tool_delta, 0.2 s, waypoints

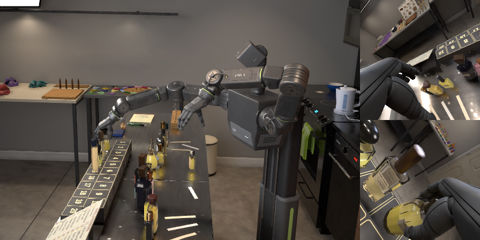R -384 766 2267, -3 99 14, -97 0 -23, 47, tips 13 11 105, 18 70 106, 4 71 105, -10 66 102, -23 66 92. L 55 502 1656, 0 100 0, 93 0 37, 81, tips 13 10 103, 18 -89 104, 3 -89 105, -11 -90 102, -24 -88 86. Base. Camera 1810, 1 28 96, 100 -2 0

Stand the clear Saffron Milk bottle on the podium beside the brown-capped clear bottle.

R502500511500500500485t500510499i499496499m500496499r500499500l500500500 L500500500 B500500500
